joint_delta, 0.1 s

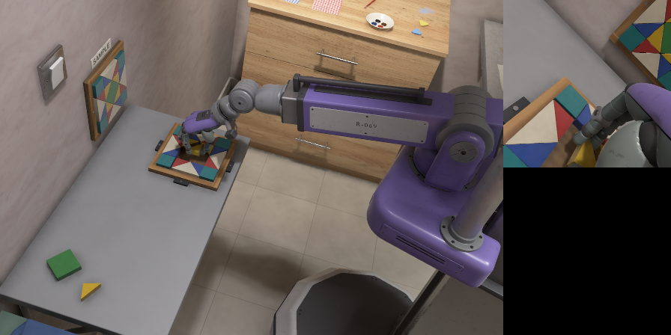R joints -13 78 21 9 -42 -16, 622 172 49, 0 -1 -100, 91 41 0, 20, tips 14 29 122, 23 62 122, 6 67 123, -8 29 65, -17 31 56. Torso joints 699. Base. Camera 68 1003 1071, 29 -62 -73, -84 -53 12

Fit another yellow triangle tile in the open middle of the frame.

R495484500485522518485t500513496i499496499m500489496r500500498l500500501 B500500500
